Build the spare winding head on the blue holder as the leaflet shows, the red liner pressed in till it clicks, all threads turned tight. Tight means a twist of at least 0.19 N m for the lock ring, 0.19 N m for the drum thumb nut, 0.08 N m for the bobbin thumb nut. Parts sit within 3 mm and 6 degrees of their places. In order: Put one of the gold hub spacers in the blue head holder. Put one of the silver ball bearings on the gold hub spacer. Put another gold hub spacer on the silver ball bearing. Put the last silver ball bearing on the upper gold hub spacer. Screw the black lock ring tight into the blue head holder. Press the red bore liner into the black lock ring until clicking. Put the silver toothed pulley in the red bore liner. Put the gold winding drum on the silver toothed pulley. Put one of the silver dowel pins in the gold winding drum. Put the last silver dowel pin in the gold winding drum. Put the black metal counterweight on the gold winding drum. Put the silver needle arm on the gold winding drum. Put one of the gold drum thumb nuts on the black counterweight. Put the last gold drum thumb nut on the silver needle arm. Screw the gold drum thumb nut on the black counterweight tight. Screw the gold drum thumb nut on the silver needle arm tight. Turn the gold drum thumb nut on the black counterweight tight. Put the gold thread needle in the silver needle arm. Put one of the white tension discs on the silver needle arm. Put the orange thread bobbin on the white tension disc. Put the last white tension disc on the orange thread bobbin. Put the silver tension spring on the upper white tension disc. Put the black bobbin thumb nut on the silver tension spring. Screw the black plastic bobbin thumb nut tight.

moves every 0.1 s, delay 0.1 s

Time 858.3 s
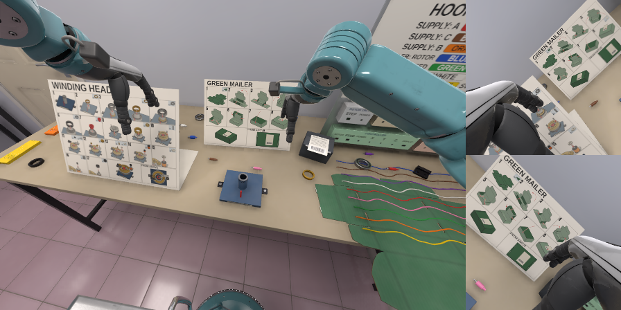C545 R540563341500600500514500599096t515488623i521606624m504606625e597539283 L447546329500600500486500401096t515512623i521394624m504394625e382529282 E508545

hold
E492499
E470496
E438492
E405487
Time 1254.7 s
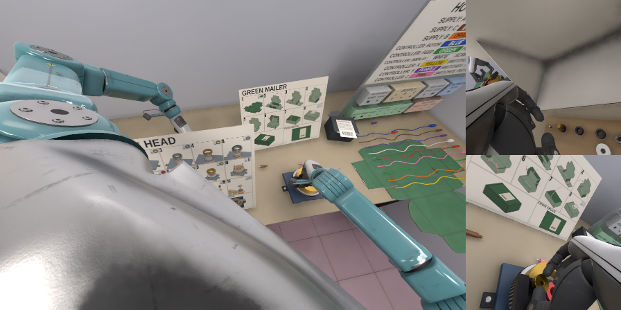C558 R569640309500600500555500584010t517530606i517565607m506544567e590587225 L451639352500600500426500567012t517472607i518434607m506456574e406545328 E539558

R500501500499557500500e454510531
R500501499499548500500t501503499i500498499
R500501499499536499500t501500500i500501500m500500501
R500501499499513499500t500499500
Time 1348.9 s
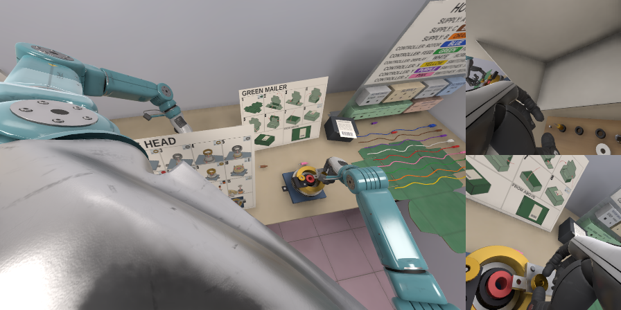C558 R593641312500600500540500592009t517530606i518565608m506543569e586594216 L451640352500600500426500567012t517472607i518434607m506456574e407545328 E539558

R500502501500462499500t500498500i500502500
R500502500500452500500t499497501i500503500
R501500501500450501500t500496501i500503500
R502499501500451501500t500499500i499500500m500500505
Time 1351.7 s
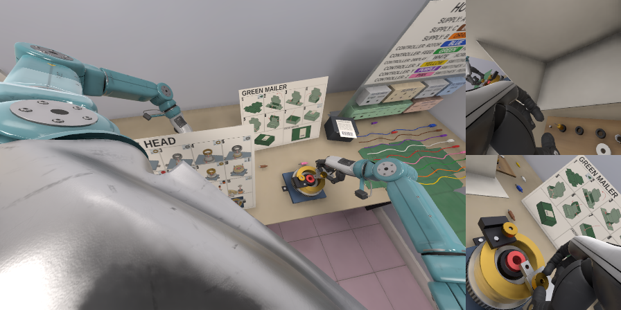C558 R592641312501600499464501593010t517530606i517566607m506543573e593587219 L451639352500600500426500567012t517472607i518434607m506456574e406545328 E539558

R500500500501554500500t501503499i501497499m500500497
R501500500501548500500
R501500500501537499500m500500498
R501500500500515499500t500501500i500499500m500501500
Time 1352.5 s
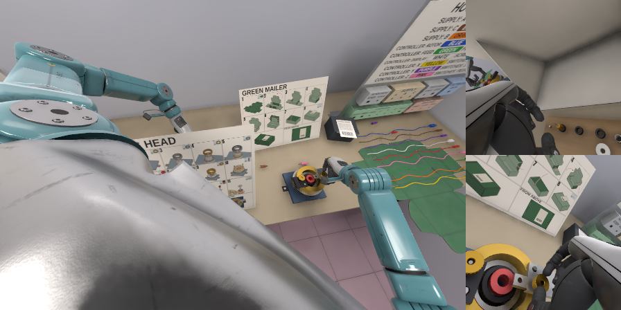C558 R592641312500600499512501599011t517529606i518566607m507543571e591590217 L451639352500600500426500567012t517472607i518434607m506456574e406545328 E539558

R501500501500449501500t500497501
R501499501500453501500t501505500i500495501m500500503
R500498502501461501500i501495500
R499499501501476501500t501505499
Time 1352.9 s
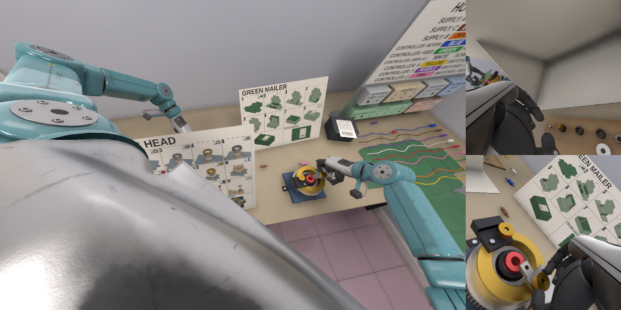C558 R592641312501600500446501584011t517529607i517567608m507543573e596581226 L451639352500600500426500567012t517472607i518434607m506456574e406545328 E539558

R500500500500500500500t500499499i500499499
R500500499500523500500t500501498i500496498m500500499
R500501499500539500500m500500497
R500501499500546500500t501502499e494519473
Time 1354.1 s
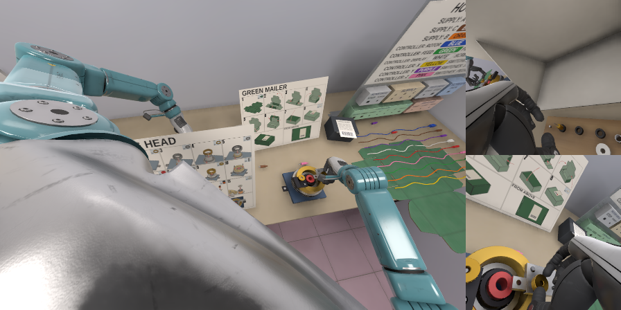C558 R592641312500600500527500596010t517529606i518565607m507543570e590592216 L451640352500600500426500567012t517472607i518434607m506456574e407545328 E539558

R501501501499450500500t500497500i500503500
R501500501500450500500
R502499501501453500500t500505500i500496500m500500504
R501498501501461501500t500505500
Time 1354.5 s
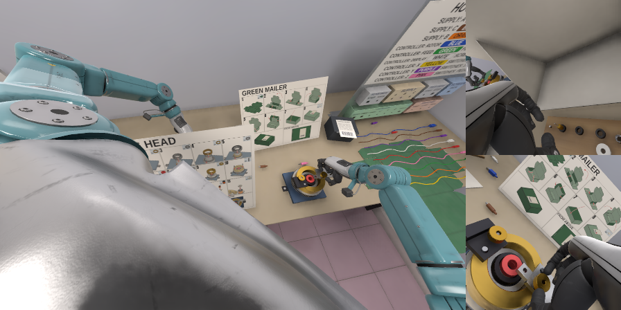C558 R592641312501600499459501591015t517526606i518568607m507543570e597582223 L451640352500600500426500567012t517472607i518434607m506456574e406545328 E539558

R499499502500477501500
R500500500500501501500t500499500i500499500
R499500499500523500500t500501499i500498499
R499501499500539500500i500497499m500500498e493524471
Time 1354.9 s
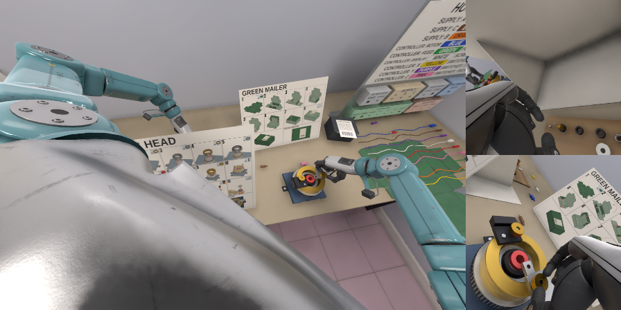C558 R593641312500600500442500582010t517529606i517565608m507543574e597581224 L451640352500600500426500567012t517472607i518434607m506456574e407545327 E539558

R500501499500548500500t501503499i501496499m500500497e483531473
R500500499500552500500m500500497
R500500499500552500500t501504499i501496499m500500497
R501500499501545500500i501495498m500500497
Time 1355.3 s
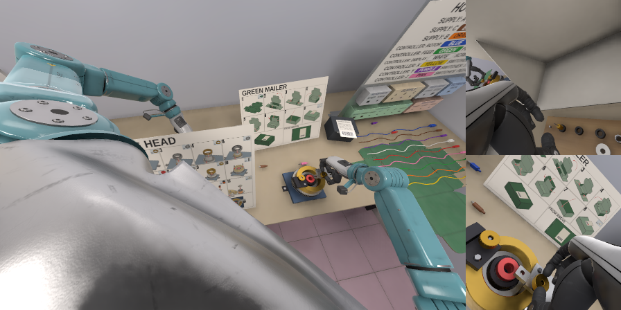C558 R592641312500600499507501600009t517530606i518565608m507543571e588592216 L451639352500600500426500567012t517472607i518434607m506456574e406545328 E539558

R501500499501532499500i500496499m500500498
R501500500500507499500t500501500i500499500m500500501e498501501
R500501500500483499500t500499500i500501500m500500502
R500501500499463500500t500498500i500502500
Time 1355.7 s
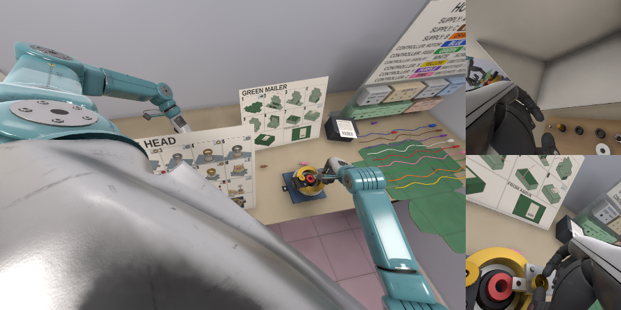C558 R593641312500600500536500593009t517529606i518564608m507543570e586594216 L451639352500600500426500567012t517472607i518434607m506456574e407545328 E539558

R500501500499451500500t499497501i500503500
R501501501500448500500t499497500i499503500
R501500501500449501500t500499500i499500500m500500503
R501499502500455501500t501505500
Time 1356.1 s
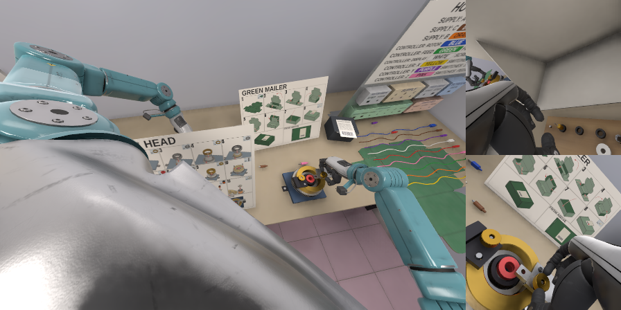C558 R592641312501600499470501595014t517527607i517568608m507544571e596584221 L451639352500600500426500567012t517472607i518434607m506456574e406545328 E539558

R500498502501464501500t501505500i500499500
R499499501501477501500
R499499500t500499499i500499499
R499499500500497500500t500501498i501496498
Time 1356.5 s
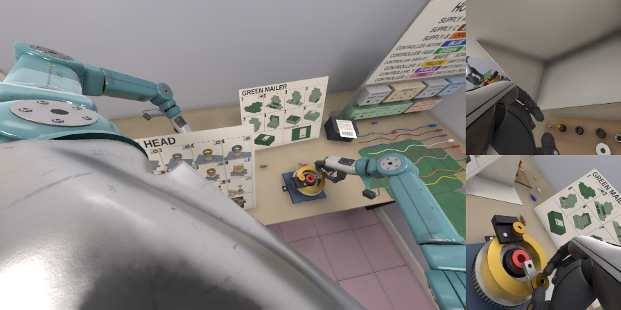C558 R592641312500600500432500573010t518530607i517567608m507543574e595579229 L451639352500600500426500567012t517472607i518434607m506456574e406545327 E539558

Rm500500497
Rt500502499i500496499
R500500500500503500500t500503499i500496499m500500497
R501500500500513500500t500504499m500500497
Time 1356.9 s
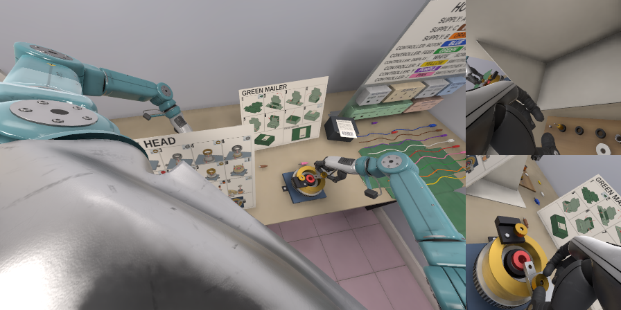C558 R592641312500600500431500572010t517529606i518565607m507544571e595579229 L451639352500600500426500567012t517472607i518434607m506456574e406545327 E539558

R501501499499525500500t501506498i501495498m500500497
R500501499500537500500t501506498i501494498m500500497e495522472
R500501499500547500500t501507498m500500497e484529471
R500501498500552500500t502508497i501493498m500500497
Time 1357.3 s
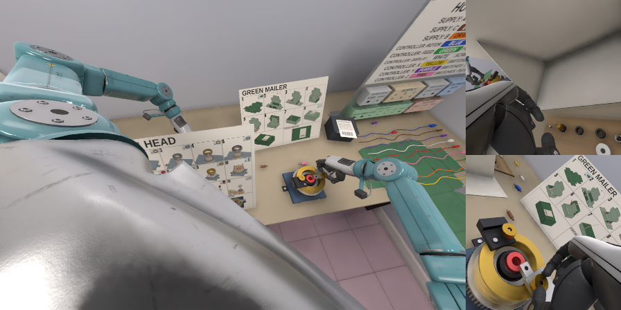C558 R592641312500600500466501594009t517530606i518564607m507544568e593587219 L451639352500600500426500567012t517472607i518434607m506456574e406545328 E539558

R500501499500553500500
R500501499501546500500t502509496i501492497m500501498
R500501499501536499500t502508497i501493497
R500501500500513499500t501503499i500497499
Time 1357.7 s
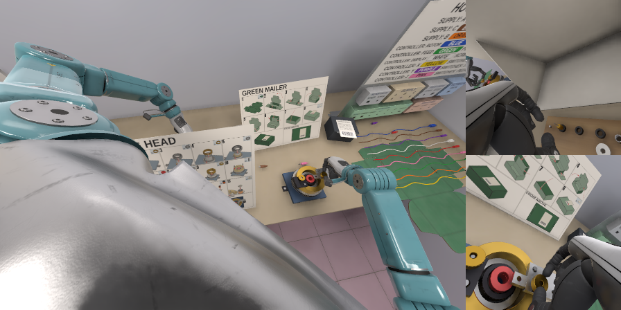C558 R592641312500600500533500594009t516530606i518564608m507544565e583596216 L451639352500600500426500567012t517472607i518434607m506456574e406545328 E539558

R500501500500488500500t501500500i500501500m500499501e512494498
R500501500499467500500t501499500
R500502501499454500500t500497500i500502500
R501501501500449500500i500503500
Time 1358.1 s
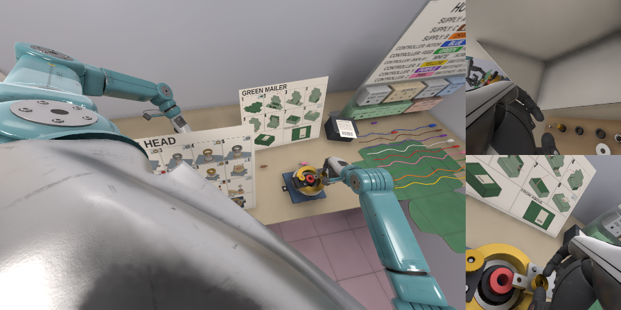C558 R592641312501600499511501599010t517529606i518565608m507544565e591590217 L451639352500600500426500567012t517472607i518434607m506456574e406545328 E539558

R501500501500449500500t499496500i499503500
R501499501500453501500t501503499i500497499m500500508
R499498501500461501500t502508498i501493498m500500506
R499499501501479501500t501501500i500499500m500500508
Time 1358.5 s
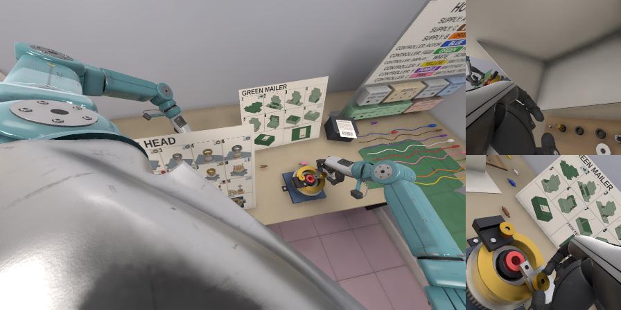C558 R593641312501600500444501583012t516528606i517567607m507543569e595581227 L451639352500600500426500567012t517472607i518434607m506456574e406545328 E539558

R500500500500503500500t501503501i500502501
R500501499500525500500t500501500i500498500m500500502
R500501499500540500500t500502499m500500498
R499501499500547500500m500500497
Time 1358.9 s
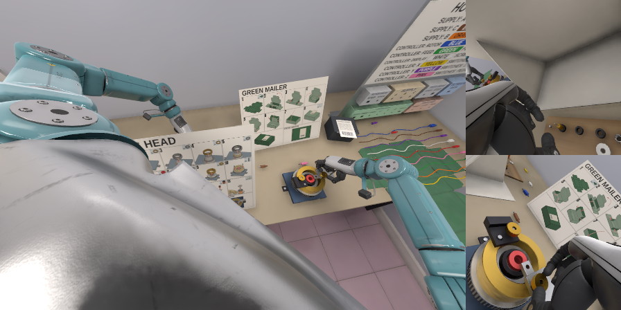C558 R593641312501600500455501589009t517530606i517566608m507543574e596584221 L451639352500600500426500567012t517472607i518434607m506456574e406545328 E539558

R499500499500550500500t501502499i501496499m500500497e483523481
R500500499501550500500m500500497
R501500499501544500500t501503499
R500500500501533499500
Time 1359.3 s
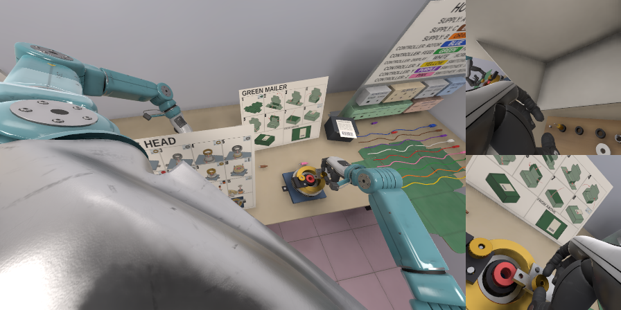C558 R592641312500600500523501597009t517530606i518565607m507543570e587593216 L451639352500600500426500567012t517472607i518434607m506456574e407545328 E539558

R500501500500510499500t500501500i500499500m500500501
R500501500500486499500t501499500i500501500
R500501500500466500500t500498500
R500501500499454500500t500497500i500502500
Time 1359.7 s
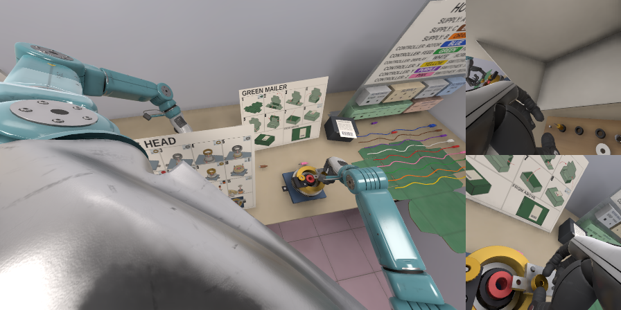C558 R592641312500600500526500597010t517529606i518565608m507543571e589592216 L451639352500600500426500567012t517472607i518434607m506456574e407545328 E539558

R501500501499450500500t499497500i499503500
R501500501500450500500
R501499501501454501500t501505500i499500500m499500504
R500499502501462501500t502505500i500499500
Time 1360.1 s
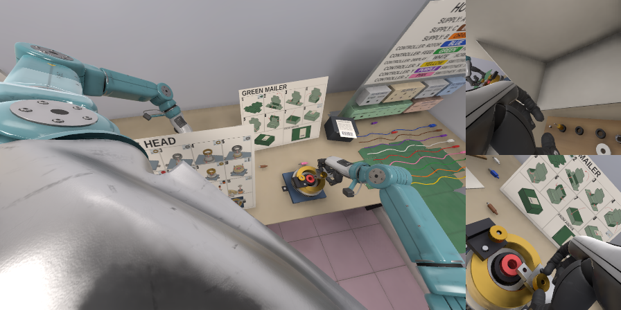C558 R592641312501600499457501590014t516526606i517568608m507543571e597582223 L451639352500600500426500567012t517472607i518434607m506456574e406545328 E539558

R500499502500479501500t501504500i500499500
R500499500500503500500t501500500
R499500499500525500500t500500499i501497499m500501499
R498501498500540500500t500501499m501500497e492525470
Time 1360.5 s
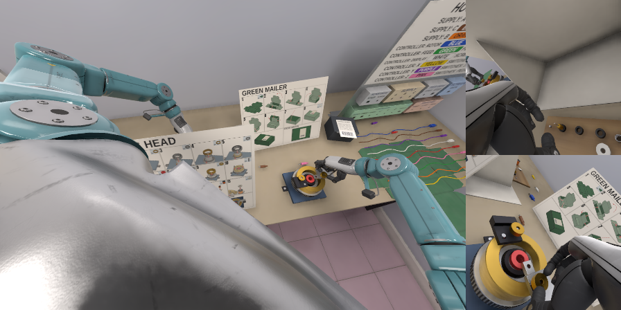C558 R593641312501600500443500582010t517530606i517567608m506543574e597582224 L451640352500600500426500567012t517472607i518434607m506456574e406545327 E539558

R499500499500549500500t500502499i500496499e482531473
R501499500500553500500i500497499m500500497
R501499500501552500500m500500497
R501500500501543499500t501504499i500497499
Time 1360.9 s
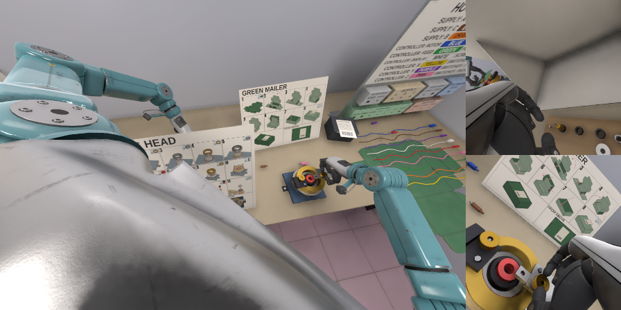C558 R592641312500600499509501600009t517529606i518565607m506543571e588593216 L451639352500600500426500567012t517472607i518434607m506456574e406545328 E539558

R500500500500529499500t501503499
R500500500500505499500t500501500i500499500m500500501e499500501
R500501500500481499500t500499500i500501500
R500501500500462499500t500498500i500502500
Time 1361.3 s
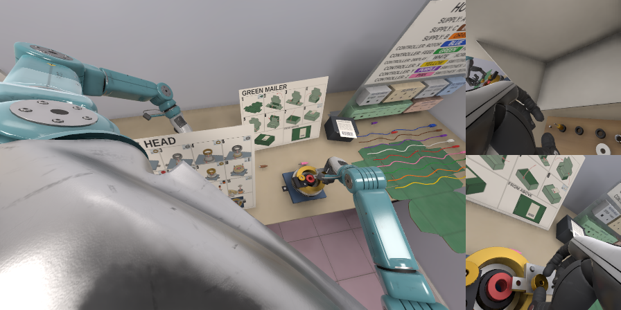C558 R592641312500600500535500594009t517530606i518565607m506543570e586594216 L451639352500600500426500567012t517472607i518434607m506456574e407545328 E539558

R500501500499453500500t501501500i500499500m500500504
R501500501500457500500t501504499i500496499m500500502
R502500501500468501500m500501500
R501500500500482501500m500500498
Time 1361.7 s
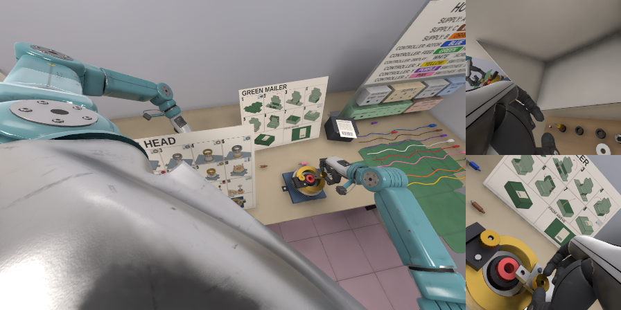C558 R592641312501600500476500597009t518530606i518565607m506543573e595586219 L451639352500600500426500567012t517472607i518434607m506456574e406545328 E539558

R500500500500493500500m500500497
R500500500t500504499i501496499m500500497
Rt500505498
Ri501495498m500500498
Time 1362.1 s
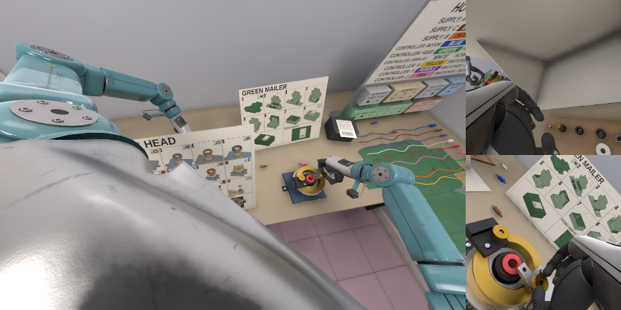C558 R592641312501600500466500594009t518530606i518565607m506544569e596585220 L451639352500600500426500567012t517472607i518434607m506456574e406545328 E539558

Rt499506498i501494498
R500500500500501500500i501493497
R500500500500504500500t499507497
R500500500500509500500t499508497i501492497
R500500500500514500500t500509496
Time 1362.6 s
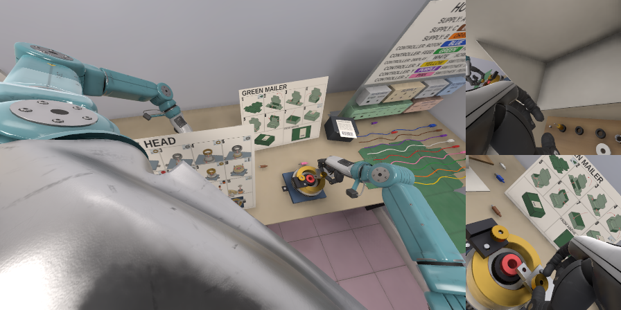C558 R592641312501600500470500595009t517530607i518565608m506543568e595586219 L451639352500600500426500567012t517472607i518434607m506456574e406545328 E539558

R501500500500520500500i502491496
R501501500500524500500
R501501500500525500500t503510495i502490495
R500501499500522500500
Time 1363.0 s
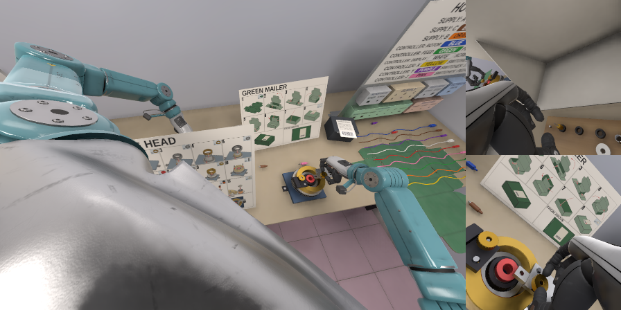C558 R593641312500600500499500600009t515530607i519564607m506543568e592590216 L451639352500600500426500567012t517472607i518434607m506456574e407545328 E539558

R500501499500519500500t504512495i501490496m500501499
R499501500500513500500
R499501500500506500500t504513494i501489495
hold
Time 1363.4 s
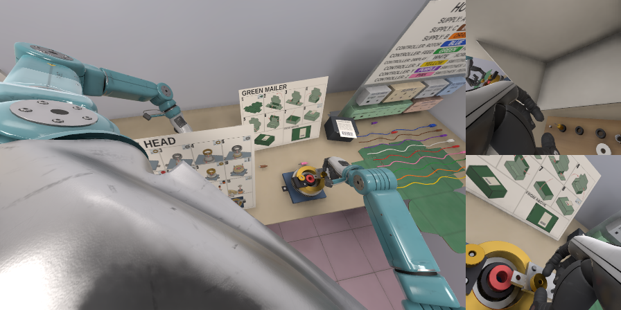C558 R593641312500600500523500597009t514530607i518564607m506544567e589592216 L451639352500600500426500567012t517472607i518434607m506456574e406545328 E539558

R499501500t505514493m500500499
Rt505515493i502488494
Rt504512495i502490496
R499500500500497500500t502504499i501497499
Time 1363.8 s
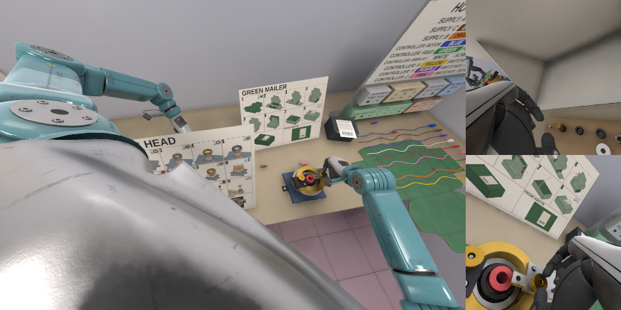C558 R593641312500600500523500597009t514530607i518564607m506544566e589592216 L451639352500600500426500567012t517472607i518434607m506456574e406545328 E539558

R499500500500493500500t500499500i500501500m500500501
R499501501500483500500t500498500
R499501501500474500500t499497500i499502500
R500500500500469500500t499497500i499503500
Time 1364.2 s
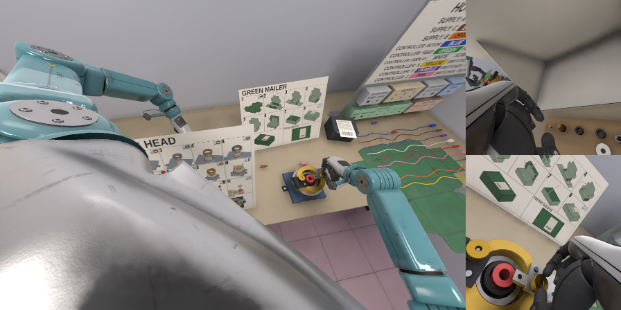C558 R592641312501600500500500600011t514529607i518565607m506544567e593589216 L451639352500600500426500567012t517472607i518434607m506456574e407545328 E539558

R501500500500470500500t503503500i500500501m500499507
R501499501500478500500t503505500i500500501
R500499501500487500500i500500501
R499500500500494500500t501500500i500499500
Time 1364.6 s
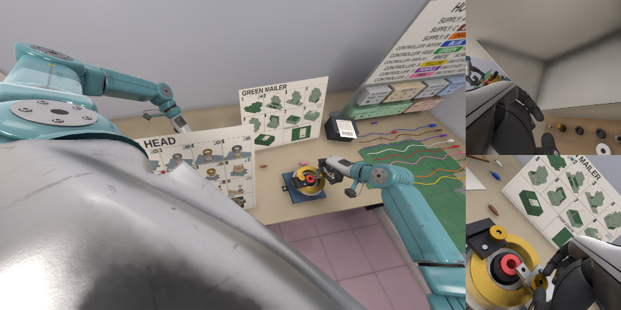C558 R593641312501600500467500595009t516530607i517566608m506543573e596584220 L451639352500600500426500567012t517472607i518434607m506456574e406545328 E539558

Rt501502498i500496498
Ri501496498m500500498
Ri501496498
R500500500500506500500t501503499m500500498
R500500500500513500500
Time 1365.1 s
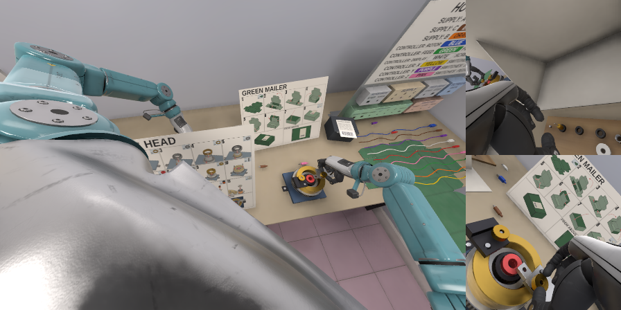C558 R592641312501600500467500594009t517530606i518565607m506543572e596585219 L451639352500600500426500567012t517472607i518434607m506456574e406545328 E539558

R500500499500519500500t501504498m500500499
R500500499500523500500t501505498i500496499m500500499
R500500499500525500500t501506498m500500498
R500500500500524500500
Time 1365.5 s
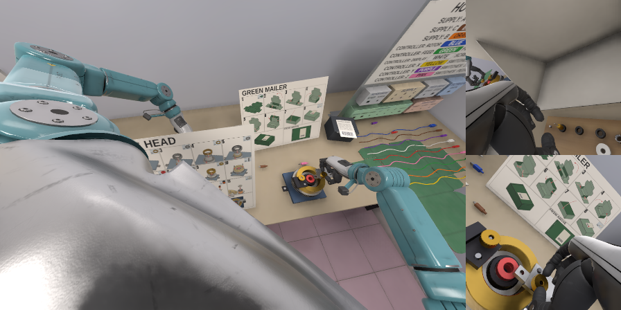C558 R592641312501600500495500600009t516530606i518565607m506543571e593588216 L451639352500600500426500567012t517472607i518434607m506456574e406545328 E539558

R500500500500521500500t503507497i501494498
R499500500500516500500
R499500500500509500500t503508497i501493498m500500499
hold
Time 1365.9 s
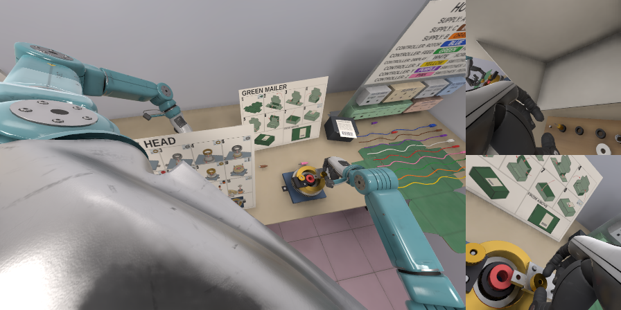C558 R593641312500600500522500598009t515530606i518564607m506543570e589592216 L451639352500600500426500567012t517472607i518434607m506456574e406545328 E539558

Rt503510496i501492497
R499501500
Rt504511495i502491496m500501499
R499501500500499500500t502506498i501495498m500500499
R499501500500496500500t500499500i500499500m500500501
R499501500500488500500i500501500m500499501
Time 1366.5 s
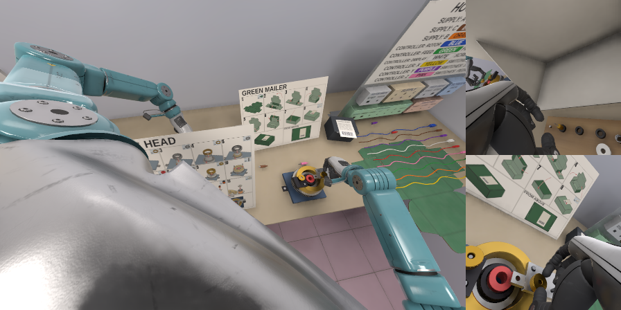C558 R593640312500600500521500598009t516530607i518564608m506544568e590591216 L451639352500600500426500567012t517472607i518434607m506456574e406545328 E539558

R499501501500478500500t500498500i500502500
R500501500500471500500t500497500i500503500
R500501500500468500500t499496500i499503500
R501499501500473500500t502500500i500495500m500500505
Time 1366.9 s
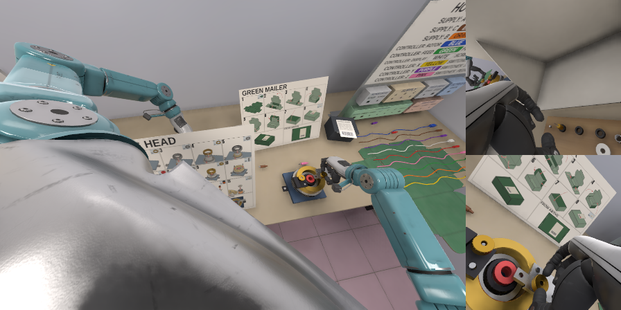C558 R592641312501600500488500599012t515528607i518566608m506543569e595586217 L451639352500600500426500567012t517472607i518434607m506456574e406545328 E539558

R501499501500483500500t502500500i500495500
R500499501500491500500i501495500
Rt501503498i501497498
R500501499t501504499i501497498m500501499
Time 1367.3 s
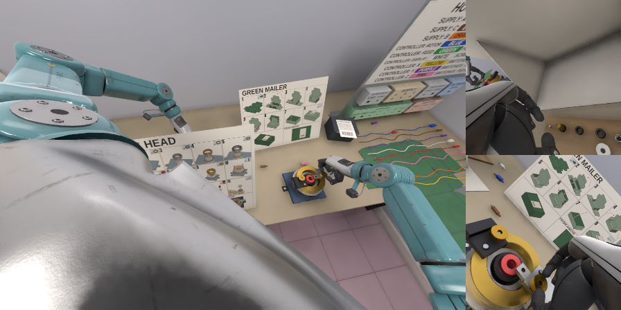C558 R592640313501600500466500594011t517527607i518563608m507543574e597584220 L451639352500600500426500567012t517472607i518434607m506456574e406545327 E539558

Rt500505499i500497498m500501498
R500501499500503500500i500496498
R500501499500509500500i501495498m500500498
R501501499500516500500t501505498i501494498m500500498
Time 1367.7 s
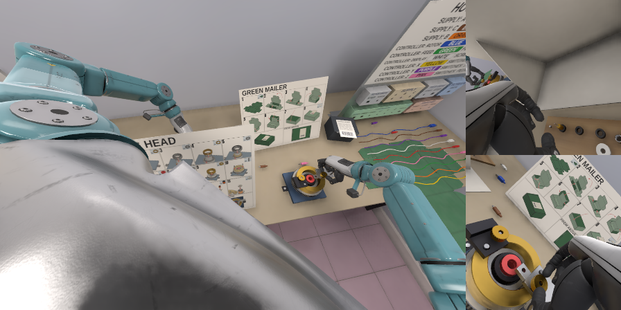C558 R592640312501600500469500595010t516529606i518564608m507544572e597584219 L451639352500600500426500567012t517472607i518434607m506456574e407545328 E539558

R501501499500521500500i501493497m500500498
R501501499500524500500
R500501499500526501500t503506498i501492497m500500499
R499501499500524500500
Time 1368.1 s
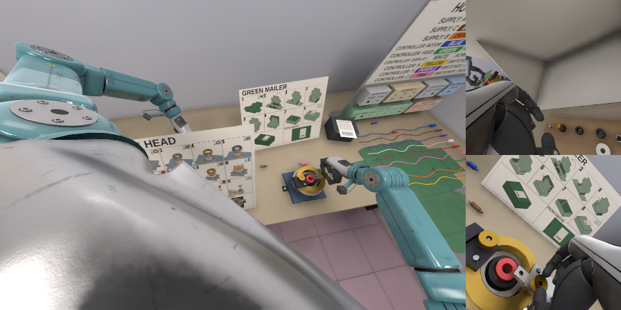C558 R593641312501600500498500600009t515529606i518564608m507544570e593588216 L451639352500600500426500567012t517472607i518434607m506456574e406545328 E539558

R499501499500520500500t504508496i502491496m500500498
R499501500501513500500
R499501500501506500500
R499501500500502500500t504509496i501490496
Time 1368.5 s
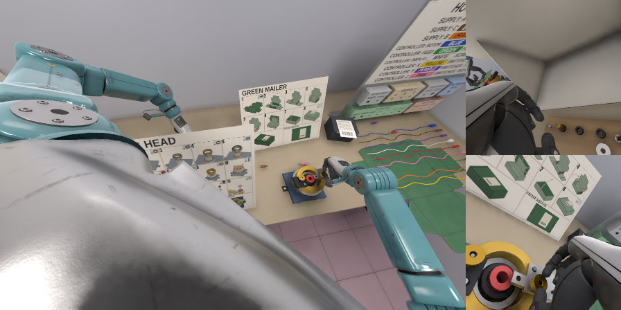C558 R593641312500600500522500598009t515529607i519564608m507544568e590591216 L451639352500600500426500567012t517472607i518434607m506456574e406545328 E539558

hold
Rt504511495i501489495m500500499
Rt503508496i501491496
R499501500500498500500t501503499i500497499
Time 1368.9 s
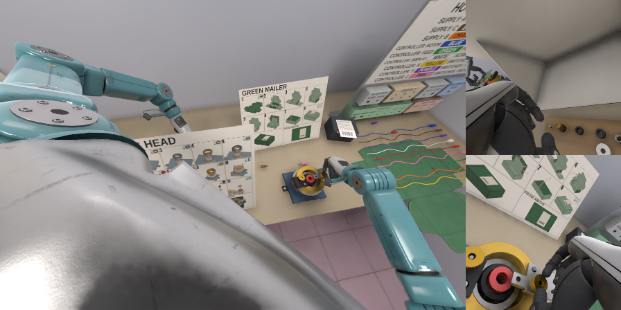C558 R593641312500600500522500597009t515529607i518564608m507544568e590591216 L451639352500600500426500567012t517472607i518434607m506456574e406545328 E539558

R499501500500493500500t500499500i501500500m500500501
R500501500500483500500t500498500i500501500m500500501
R500501500500474500500t500497500i501502500
R500501500500469500500t500497500i500503500
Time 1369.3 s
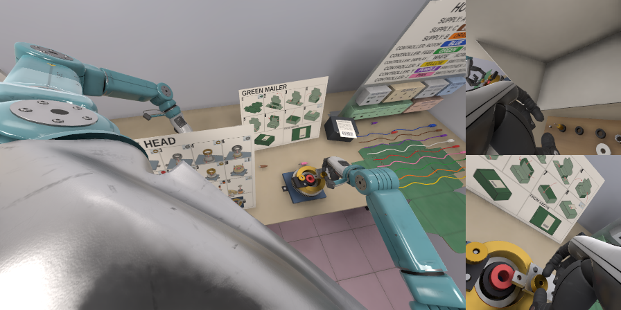C558 R593641312500600500505500600011t515528607i518565608m507544568e594588216 L451639352500600500426500567012t517472607i518434607m506456574e406545328 E539558

R500500501500470500500t503503500i499500500m500500506
R500499501500478500500t503505500i499500500
R500499501501487500500
R500499501500494500500
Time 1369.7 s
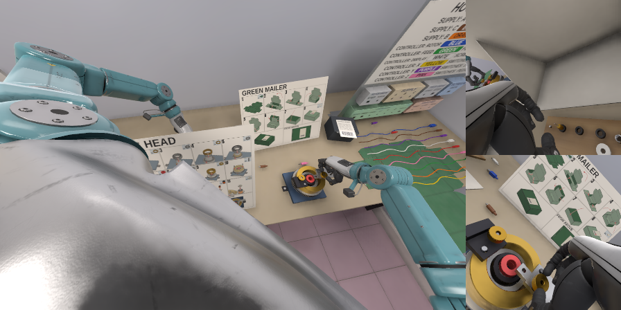C558 R592641312501600500469500595010t517530607i517566608m507544573e597584219 L451639352500600500426500567012t517472607i518434607m506456574e406545328 E539558

Rt500502498i500496498
R500500501500499500500m500500498
R500500500500501500500i501496499
R500500500500507500500t500503499m500500498
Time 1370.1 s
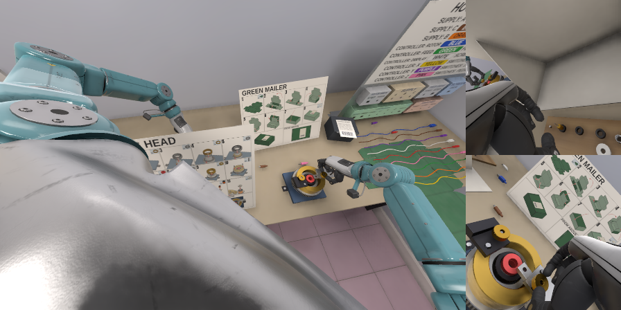C558 R592641312501600500465500594010t518529606i518564607m507544573e597583220 L451639352500600500426500567012t517472607i518434607m506456574e406545328 E539558

R500500500500513500500t500504498m500500498
R500500500500519500500t501505498i500496499
R500500499500523500500t501506498
R500500499500524500500t502507498i500495498m500500499
